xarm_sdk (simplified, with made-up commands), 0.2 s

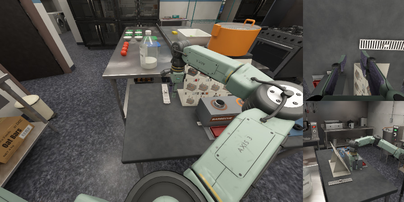R 751 52 929, -1 0 -100, 95 33 -1, 39. Base. Camera 234 25 1334, 69 22 -69, 30 -95 0
arm.set_servo_cartesian([751.2, 51.8, 929.5, -179.6, -0.3, 109.0])
arm.set_gripper_position(277)
base.move(0.0, 0.0, 0.0)

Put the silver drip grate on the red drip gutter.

arm.set_servo_cartesian([804.0, 89.8, 907.5, -180.2, -0.2, 108.6])
base.move(0.0, -0.1, 0.0)
